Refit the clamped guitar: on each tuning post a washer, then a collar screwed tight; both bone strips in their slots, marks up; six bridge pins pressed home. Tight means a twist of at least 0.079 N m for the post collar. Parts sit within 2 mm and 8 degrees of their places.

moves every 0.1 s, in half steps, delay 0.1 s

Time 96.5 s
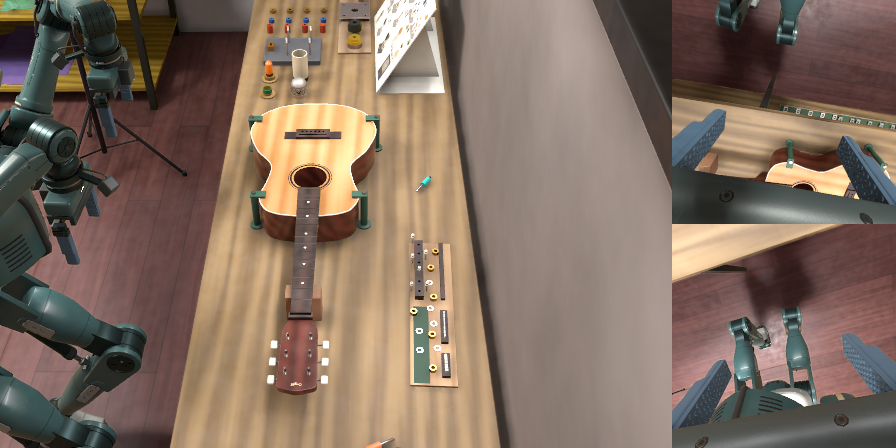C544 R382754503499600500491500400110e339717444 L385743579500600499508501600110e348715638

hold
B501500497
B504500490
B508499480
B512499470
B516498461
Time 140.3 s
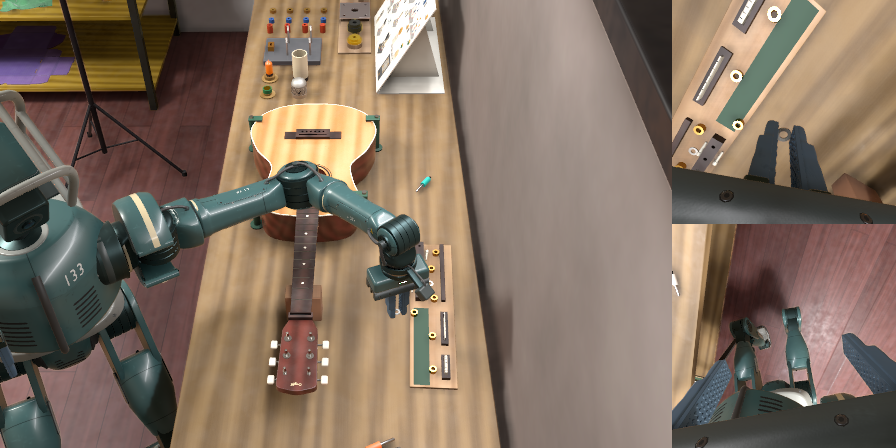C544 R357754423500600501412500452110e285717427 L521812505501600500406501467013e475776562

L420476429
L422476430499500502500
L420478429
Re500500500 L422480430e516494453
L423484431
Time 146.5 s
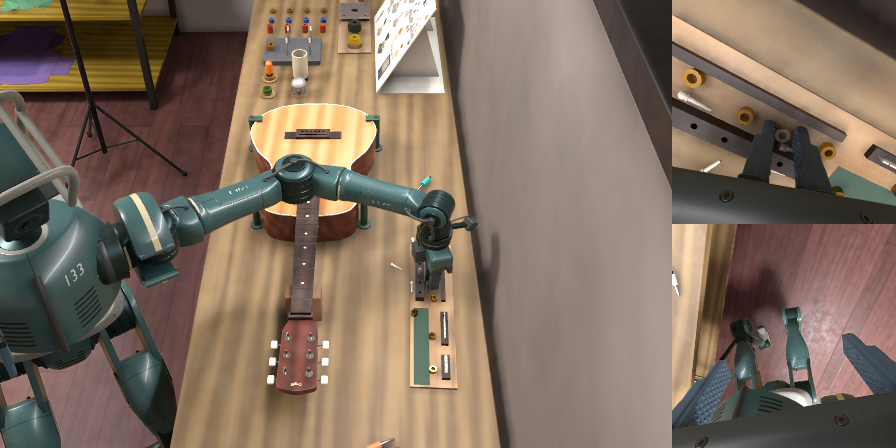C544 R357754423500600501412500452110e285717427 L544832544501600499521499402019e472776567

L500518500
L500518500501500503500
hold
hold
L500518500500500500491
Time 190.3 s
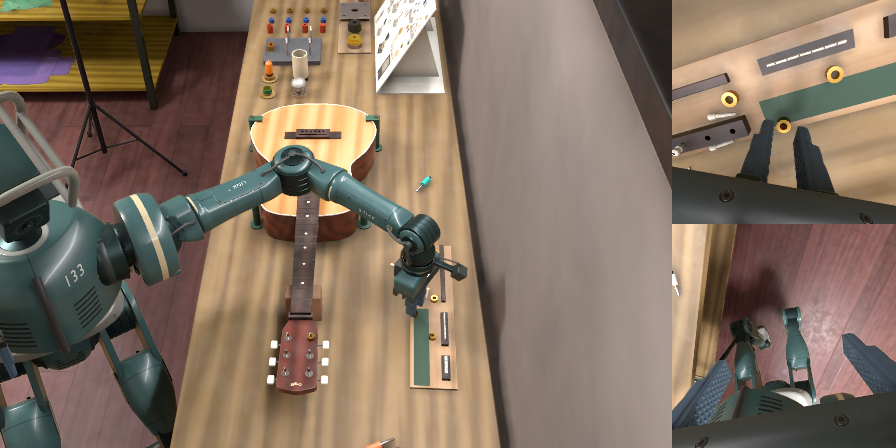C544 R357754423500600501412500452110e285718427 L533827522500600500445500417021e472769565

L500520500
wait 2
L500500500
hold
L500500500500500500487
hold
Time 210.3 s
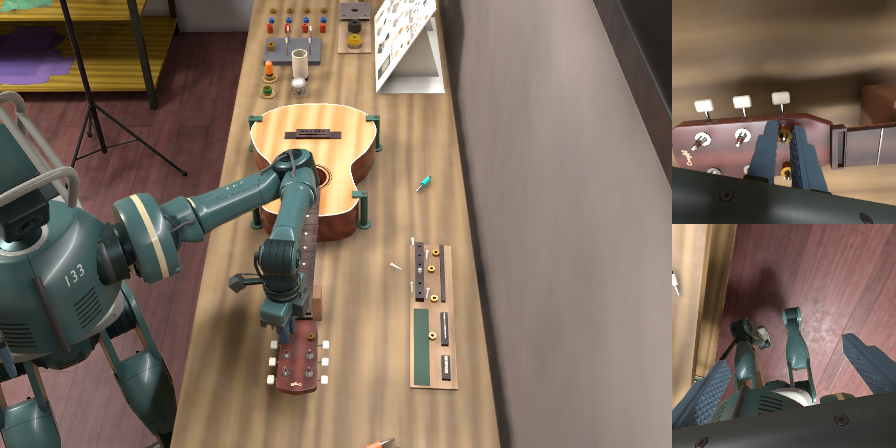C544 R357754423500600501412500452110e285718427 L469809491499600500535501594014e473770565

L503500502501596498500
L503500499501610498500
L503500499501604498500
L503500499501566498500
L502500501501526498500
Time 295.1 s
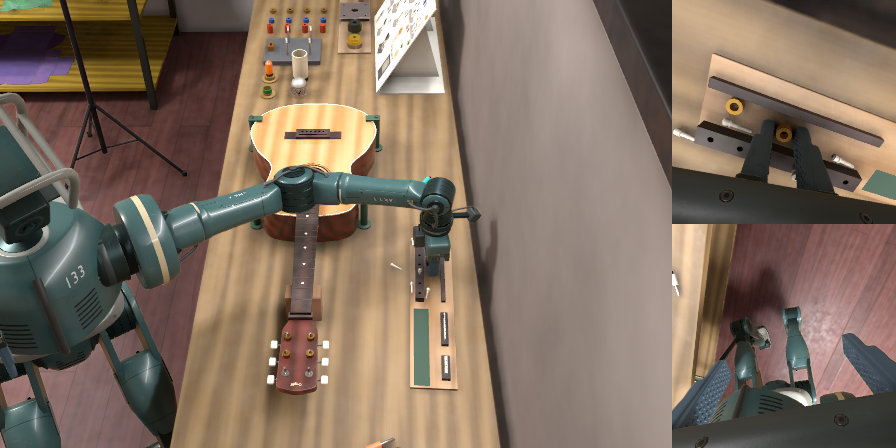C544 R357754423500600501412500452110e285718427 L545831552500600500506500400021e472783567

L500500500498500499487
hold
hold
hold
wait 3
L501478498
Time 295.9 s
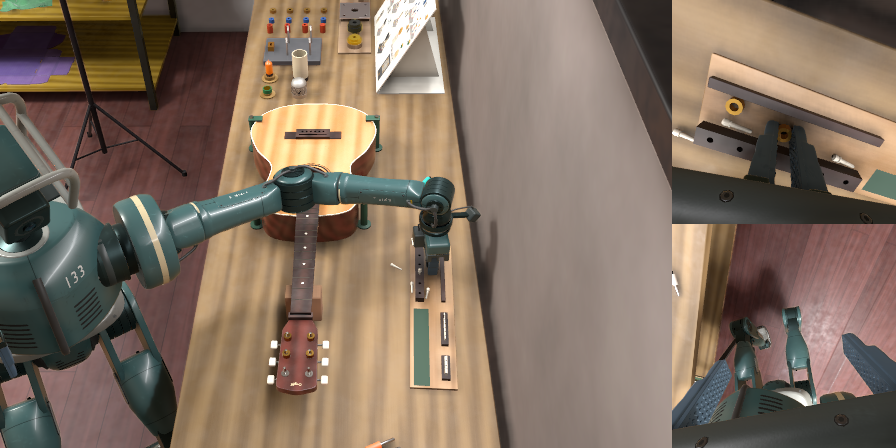C544 R357754423500600501412500452110e285718427 L545831552500600499506499400013e471783568

L498454496502498501500
L482438476502490501500
L463434454500480500500
L447448432500472500500
L437466418500468500500
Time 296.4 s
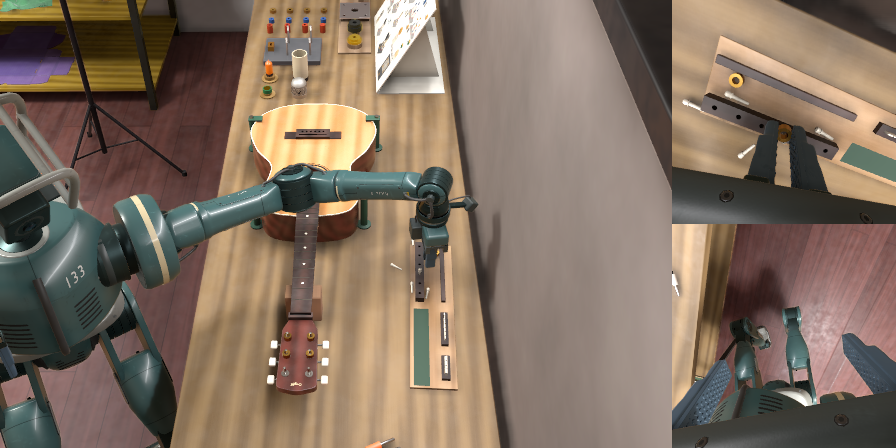C544 R357754423500600501412500452110e285718427 L541819547500600500513500401013e471784568

L431478412500468500500
L429480411497468501500
L429482411499468502500
L430480409499468502500
L429480408499466502500
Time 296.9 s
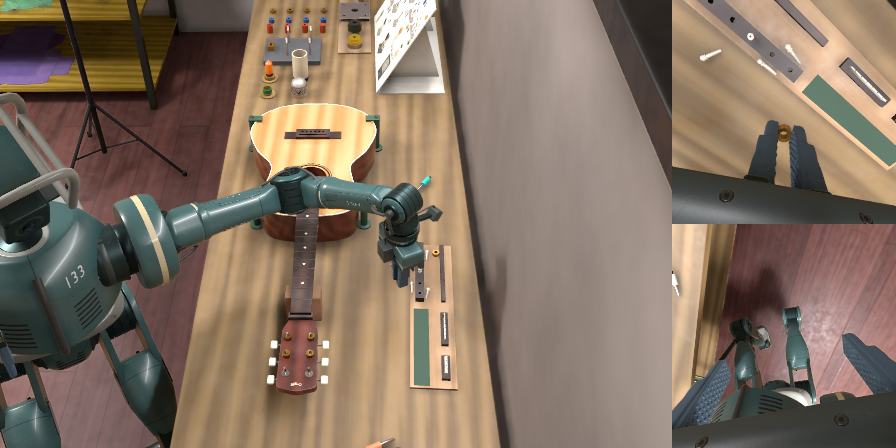C544 R357754423500600501412500452110e285718427 L524811525501600500541500409013e470786570

L429480408497466501500
L429480408497468501500
L429480408498468503500
L429482408498468503500
L429482408499468502500
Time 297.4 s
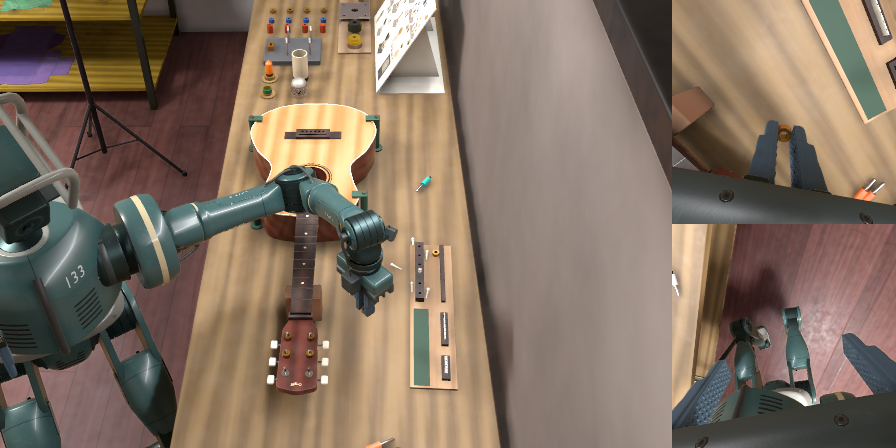C544 R357754423500600501412500452110e285718427 L507806504502600500564499423013e474780564

L427484407499466502500
L427488407499466502500
L432494415499470502500
L439498425499474502500
L457506445498480503500
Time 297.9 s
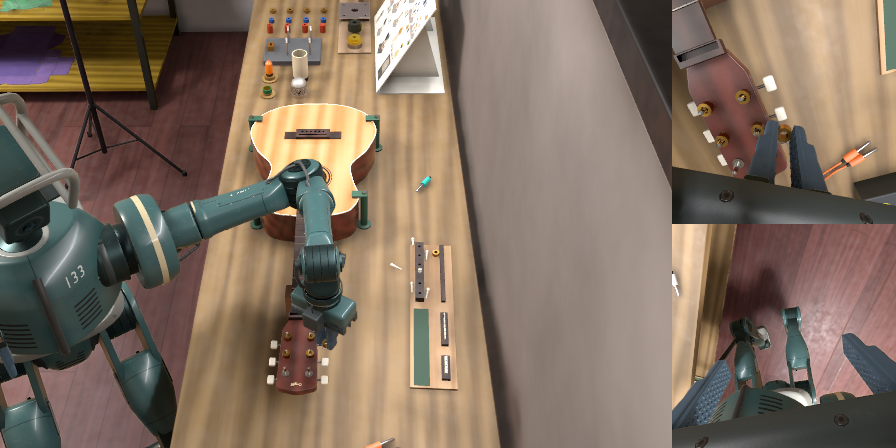C544 R357754423500600501412500452110e285718427 L486802478501600501585499448013e478765551

L472510465499486502500
L487508484
hold
L501502498
hold
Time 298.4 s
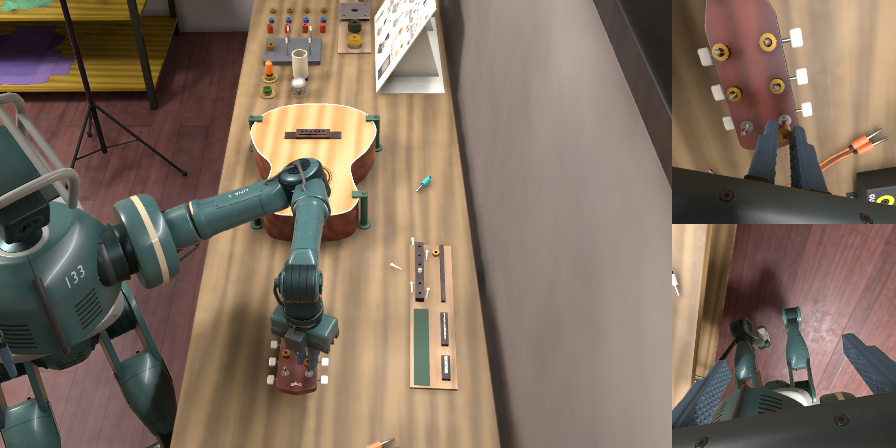C544 R357754423500600501412500452110e285718427 L480803470501600501590500457013e479760544

hold
L500508500
L501516498
L503520499
L502522501
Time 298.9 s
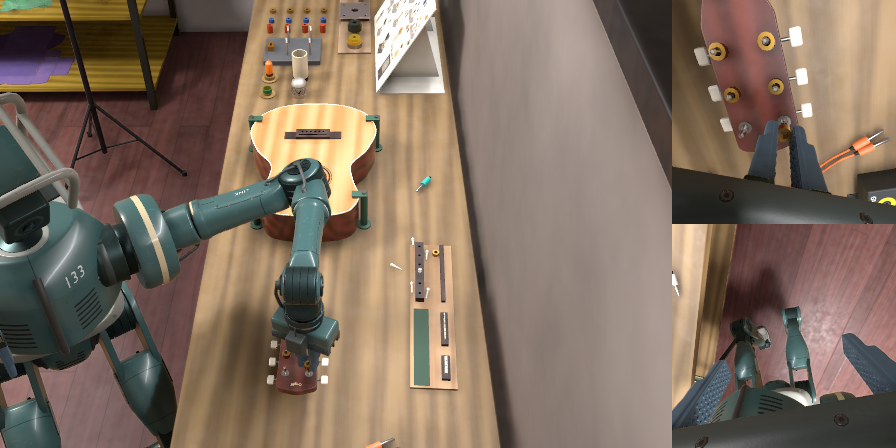C544 R357754423500600501412500452110e285718427 L480804470500600500590500457013e479760544

L500520500497500501500
L500518500
L500514500500500500500
hold
hold
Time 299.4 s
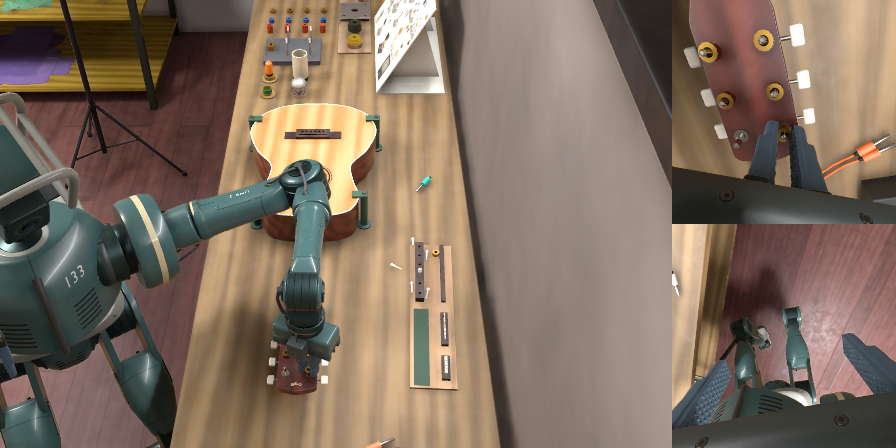C544 R357754423500600501412500452110e285718427 L480808470500600500590500457013e479761545

L501506498500546500504
L501506498500592500500
L501506498501612498500
L501506498501616498500
L501506498500616500500e502508501
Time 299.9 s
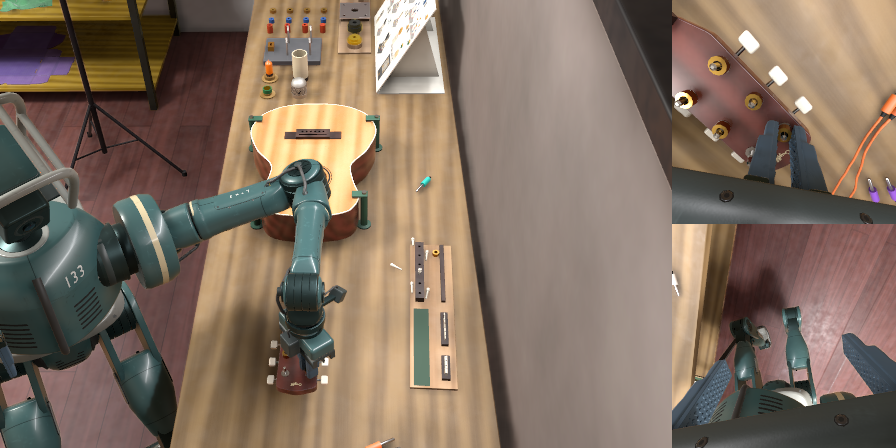C544 R357754423500600501412500452110e285718427 L480809470500600500548500412013e479761545

L500506500500616500500
L500506500500616500500
L500506500500614500500
L500506500500616500500
L500506500500616500500
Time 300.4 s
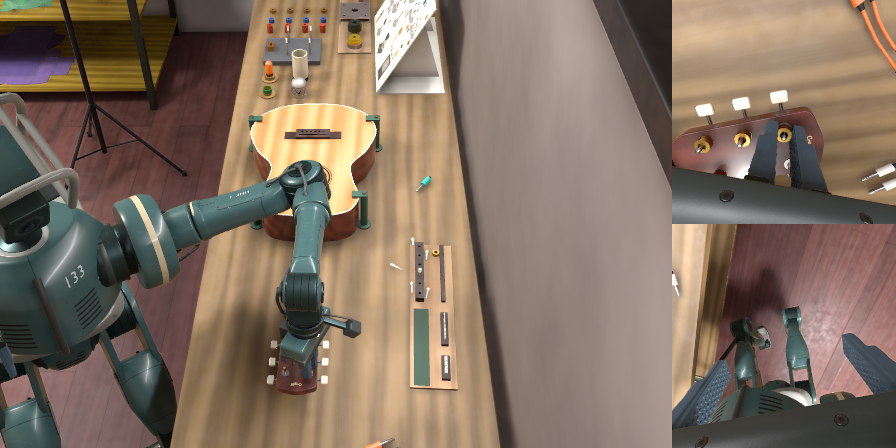C544 R357754423500600501412500452110e285718427 L480809470500600500449500414013e479762545

L502506501500616500500
L502506501502616501500
L502506501502616501500
L502506501500612500500
L502506501500586500500
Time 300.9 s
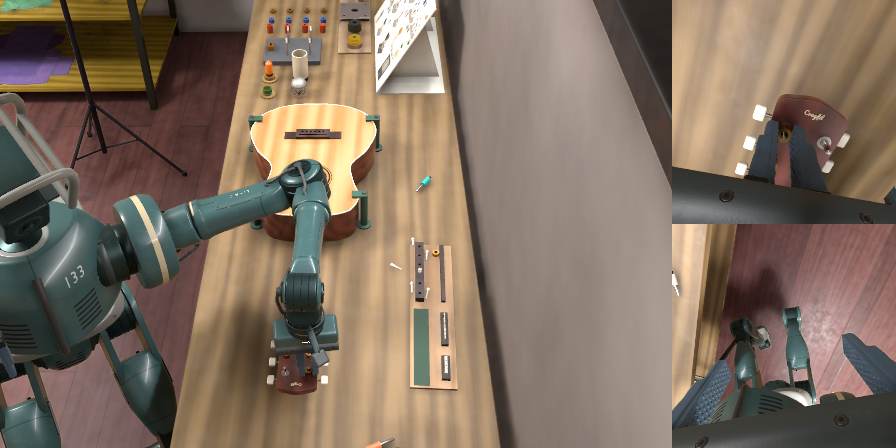C544 R357754423500600501412500452110e285718428 L480809470500600500400500501013e479761545

L502504501502556501500e503510499
L502504501502542501500
L502504501500540500500
L502504501500538500500
L502504501500542500500
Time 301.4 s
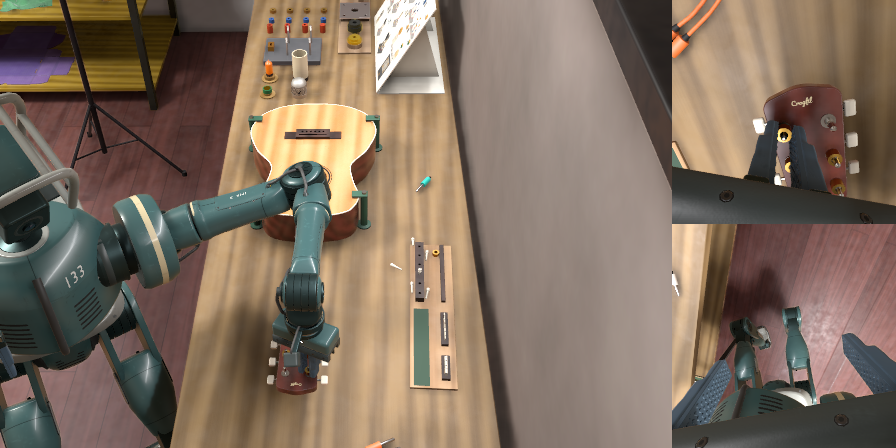C544 R357754423500600501412500452110e285718427 L480809470500600499412500548013e479762545

L502504501501570498500
L502504501501598498500
L502504501502612501500
L503504499502614501500
L503504499501614498500
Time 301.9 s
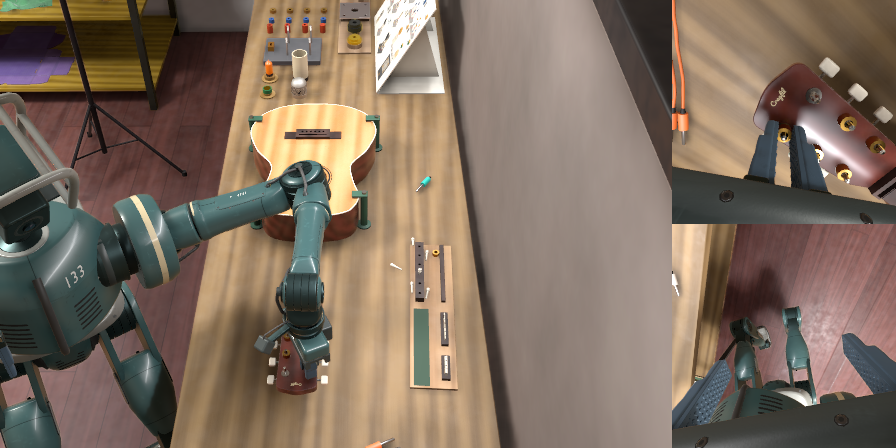C544 R357754423500600501412500452110e285718427 L480809470500600500470500595013e479762545

L503504499500616500500
L503504499500614500500
L503504499501616498500
L503504499501616498500
L503504499500608500500e502508501
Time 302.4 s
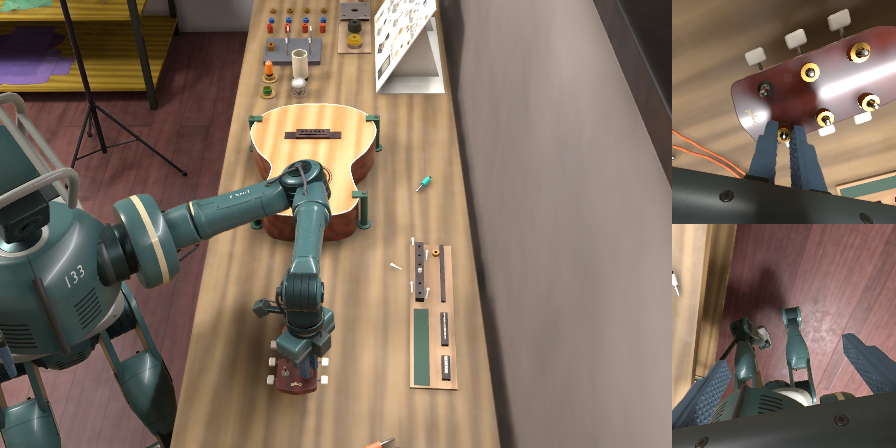C544 R357754423500600501412500452110e285718427 L480809470500600500567500574013e479762545

L503504499500568500500
L503504499500528500500
hold
hold
L500500500
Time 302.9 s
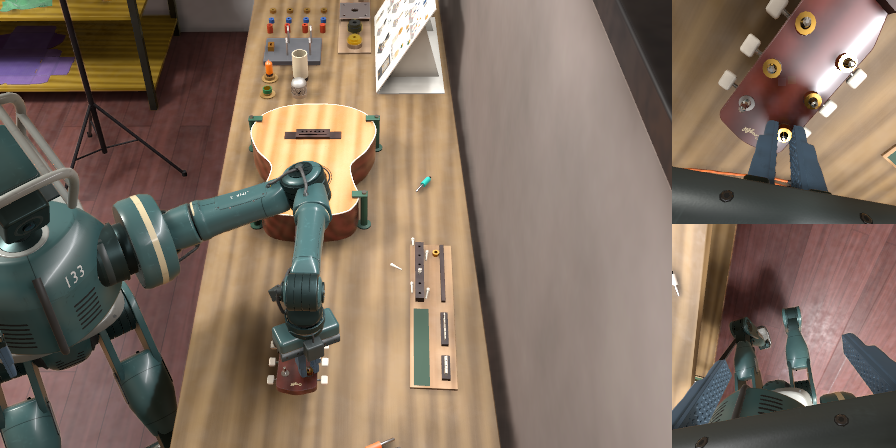C544 R357754423500600501412500452110e285718427 L480809470500600500591501541013e479762545

hold
hold
hold
L503502499501480498512
L503504499501456498500
L503502499500424500500
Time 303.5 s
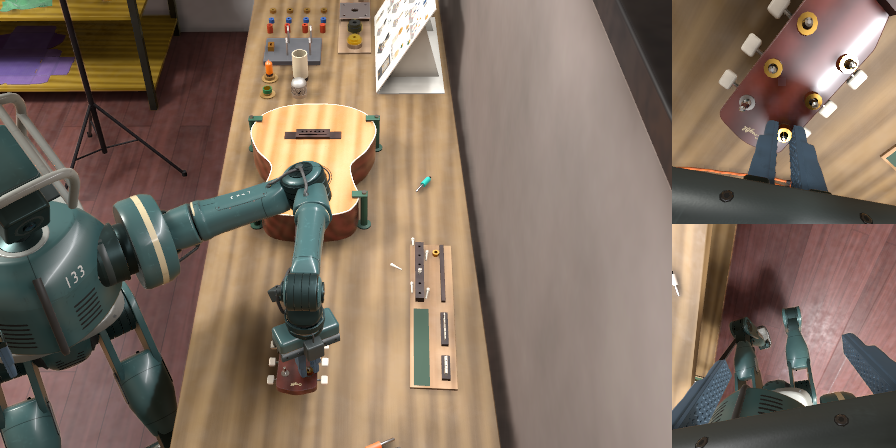C544 R357754423500600501412500452110e285718427 L480809470500600500589500545016e479762545

L500500500500396500500
L500500500500382500500e500500500
L500500500500378500500
L500500500498376499500
L498498499498376499500
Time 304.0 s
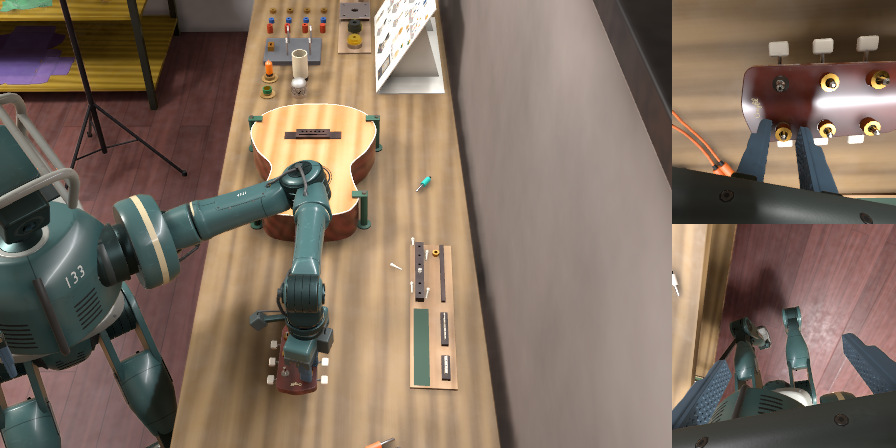C544 R357754423500600501412500452110e285718427 L480809470500600500520500598025e479762545

L498500499500378500500e500498500
L500500500500378500500
L502500501500378500500
L500498500500380500500
L500498500500378500500e500500500
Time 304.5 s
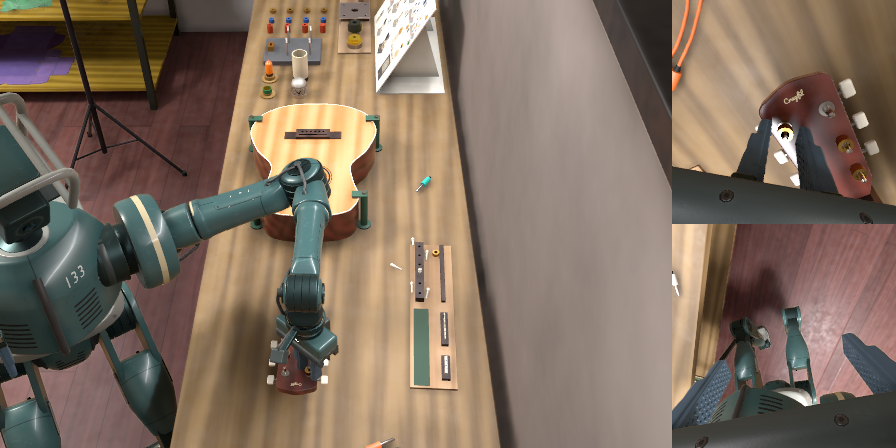C544 R357754423500600501412500452110e285718427 L480809470500600500421500561025e479760545

L500500500498378499500
L500502500498380499500
L498500499500380500500
L498498499500378500500e499496497
L500500500500378500500
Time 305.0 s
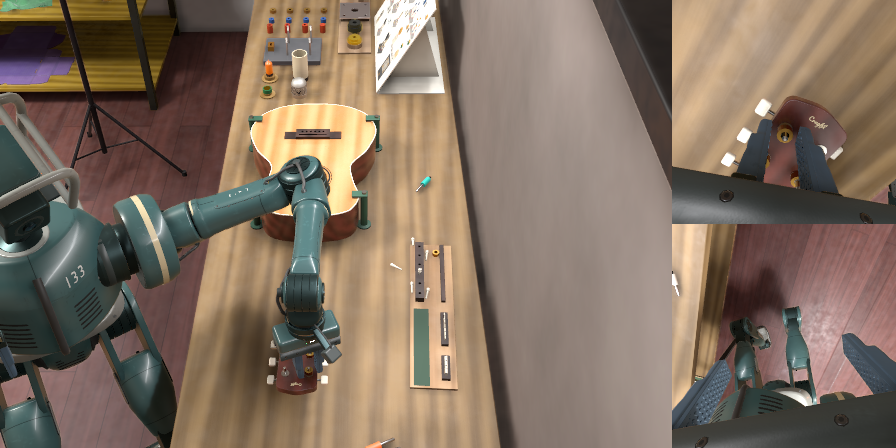C544 R357754423500600501412500452110e285718427 L480809470500600500410500456025e478759545

L502500501500378500500
L500500500500380500500
L500500500500378500500e499496502
L500500500500378500500
L500500500500378500500
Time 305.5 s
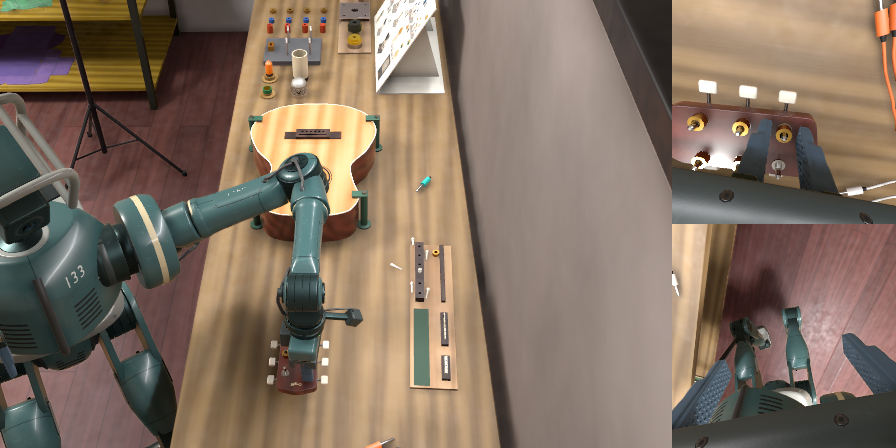C544 R357754423500600501412500452110e285718427 L480809470500600500488500401025e478758545

L500498500500380500500e498496499
L500498500500378500500
L500500500500386500500
L500500500501426498500
hold
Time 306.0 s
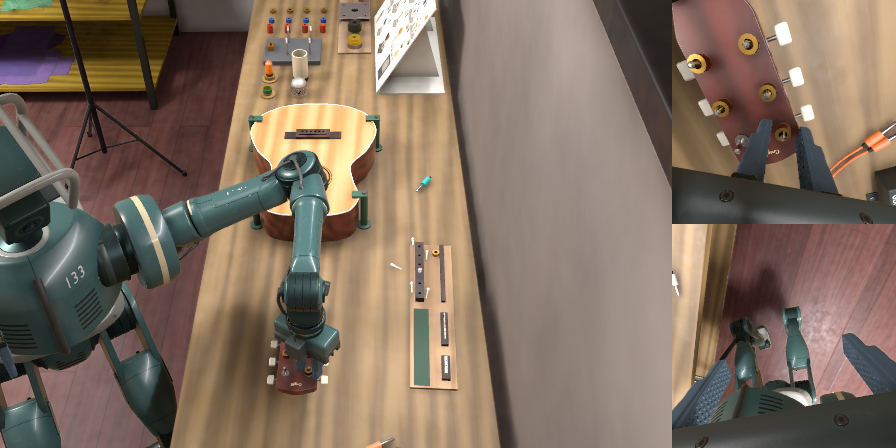C544 R357754423500600501412500452110e285718427 L480809470500600500589500453025e477756545

L500500500500496500500
hold
L500500500500504500483
L500500500500520500500
L500500500500542500500e503508499
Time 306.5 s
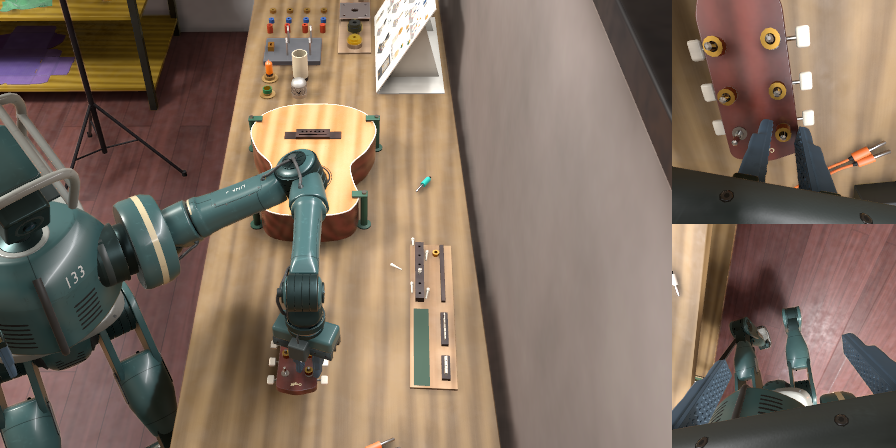C544 R357754423500600501412500452110e285718428 L480809470500600500593500462019e477755545

L500500500500572500500
L501500498500598500500
L501500498500612500500
L501500498500614500500e503510499
L501500498500614500500
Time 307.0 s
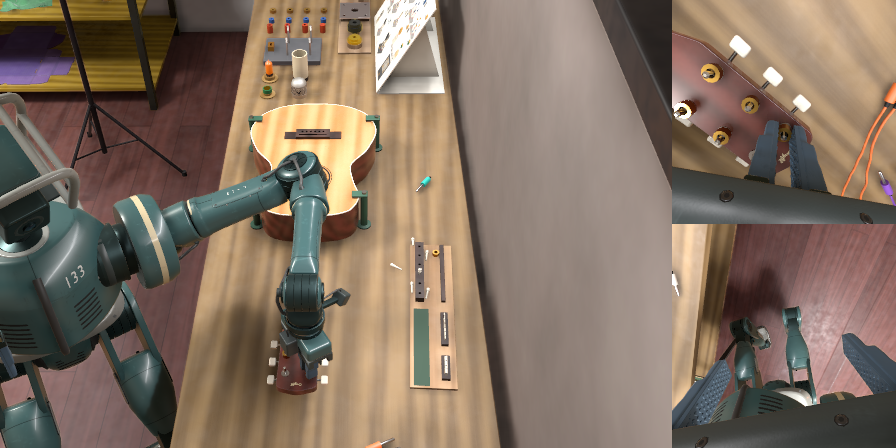C544 R357754423500600501412500452110e285718427 L480809470500600500539500408013e477756545

L500500500500614500500
L500500500500614500500
L500500500500614500500e503508499
L500500500500614500500
L502500501502616501500
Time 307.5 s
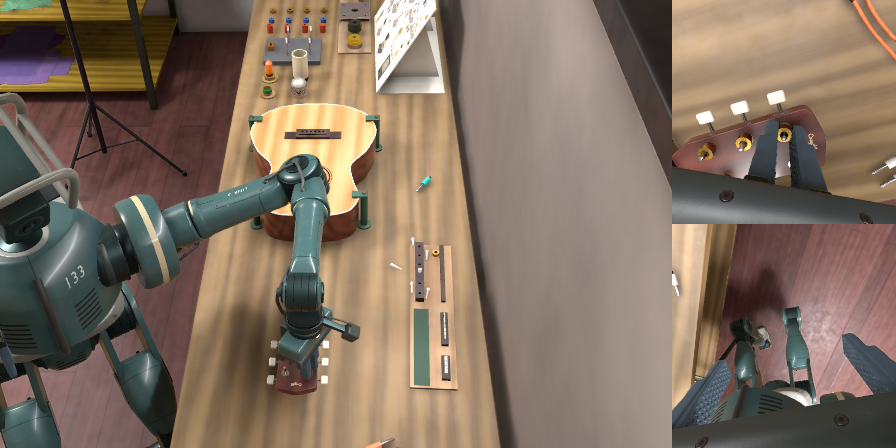C544 R357754423500600501412500452110e285718427 L480809470500600500440500420013e478758545

L502500501502614501500
L502500501500614500500e502508501
L502500501500614500500
L502500501501614498500
L502500501501614498500e502506501
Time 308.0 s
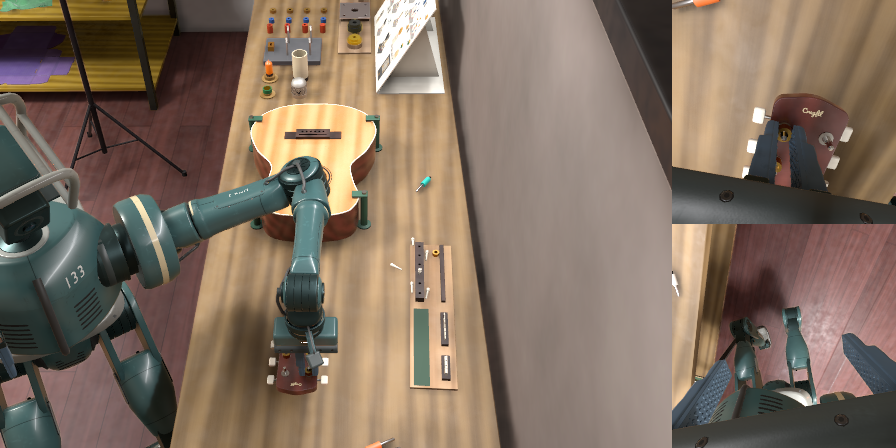C544 R357754423500600501412500452110e285718427 L480809470500600500400500501013e478760545

L502500501500614500500
L502500501500614500500
L502500501501614498500
L503500499501612498500e502506497
L503500499501614498500
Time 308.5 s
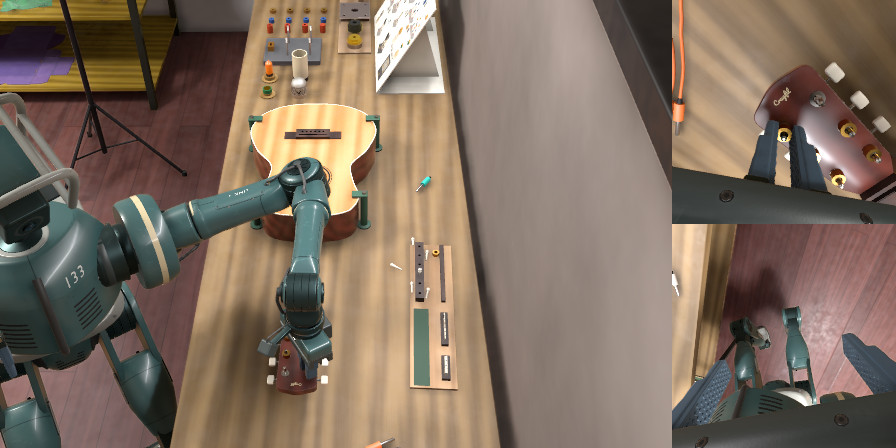C544 R357754423500600501412500452110e285718427 L480809470500600500460500592013e479760545

L503500499500614500500
L503500499500614500500
L503500499501614498500e502506501
L503500499501610498500
L503500499501582498500
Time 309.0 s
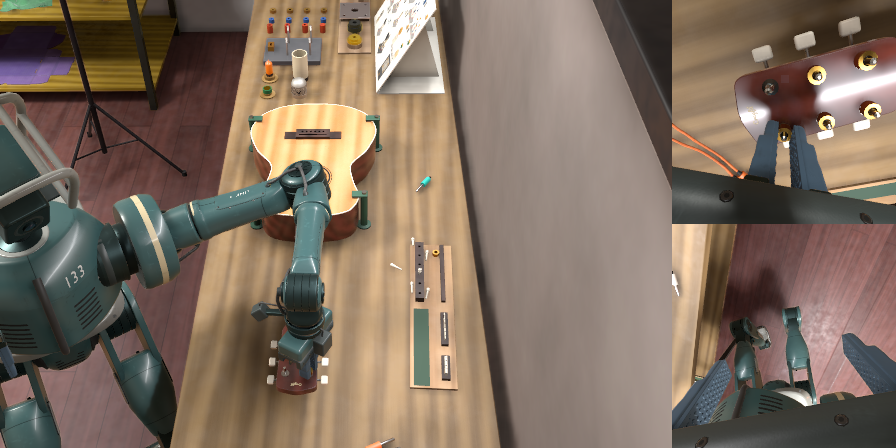C544 R357754423500600501412500452110e285718427 L480809470500600500559500580013e479762545

L503500499501554498500
L503500499501540498500
L503500499501538498500
L503500499501538498500
L503500499500534500500
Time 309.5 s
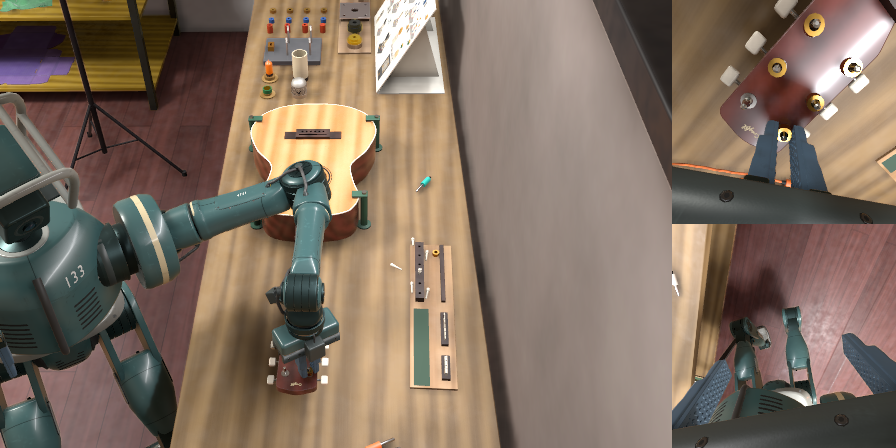C544 R357754423500600501412500452110e285718427 L480809470500600500590500543013e479762545

L503500499500520500500
L503500499500508500500
hold
hold
L500500500500500500500
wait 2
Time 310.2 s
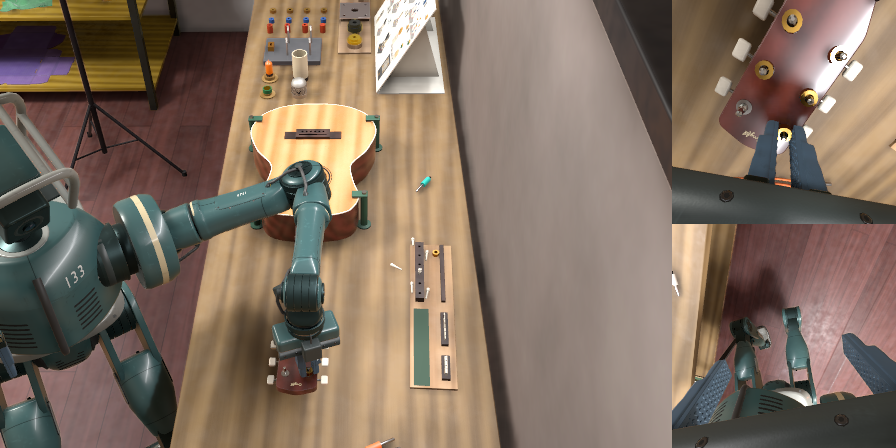C544 R357754423500600501412500452110e285718427 L480809470500600500595500531013e479762545

hold
L503500499500478500513
L503500499500454500500
L503500499500422500500
L500500500500396500500
L500500500500382500500e500500500
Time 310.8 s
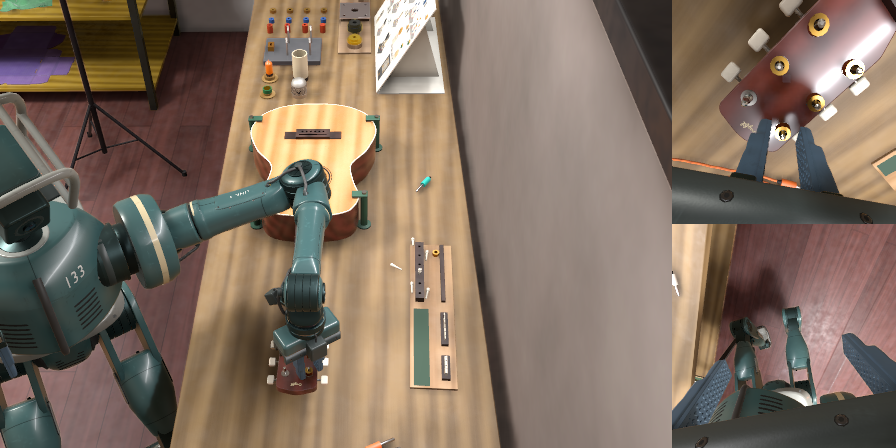C544 R357754423500600501412500452110e285718427 L480809470500600500586500551026e479761545

L500500500500380500500
L500502500500378500500
L498500499500378500500
L497500501500378500500e500500500
L500500500500380500500
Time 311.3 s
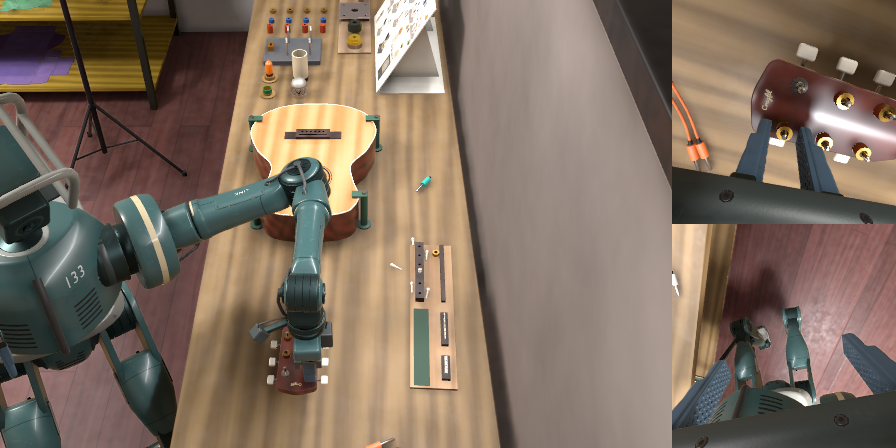C544 R357754423500600501412500452110e285718427 L480809470500600500495500600026e478760545

L502500501500378500500
L500498500498378499500
L500500500498380499500e499498502
L500500500500378500500
L500500500500378500500
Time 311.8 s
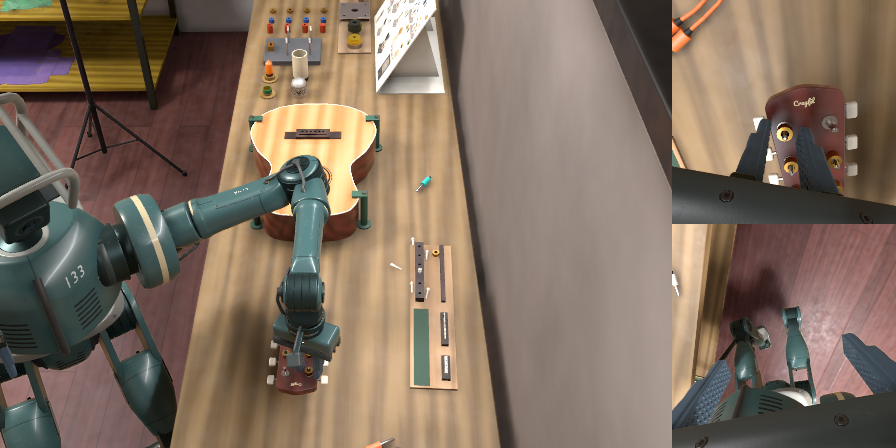C544 R357754423500600501412500452110e285718427 L480809470500600499405500531026e478759545

L500500500500378500500e498494499
L500500500500378500500
L500500500500378500500e500500500
L500500500500378500500
L500502500500380500500
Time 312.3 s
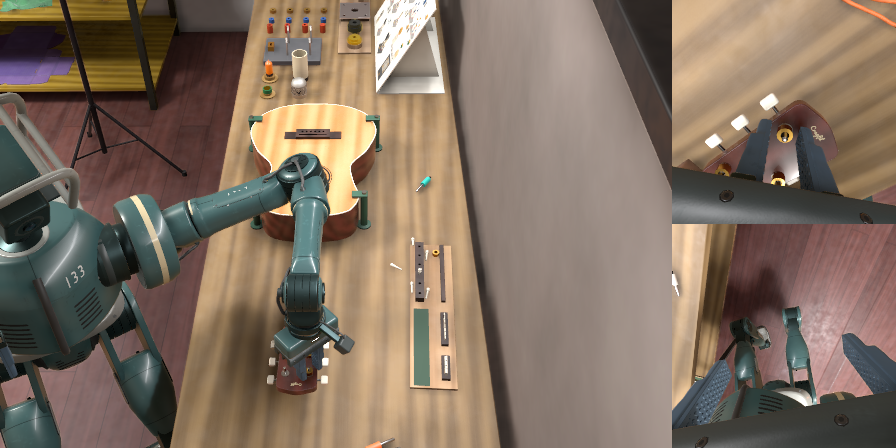C544 R357754423500600501412500452110e285718427 L480809470500600500431500428026e478758545

L500500500500378500500
L498498499500380500500e498494499
L500500500500378500500
L500500500500378500500
L500500500500378500500e498494499
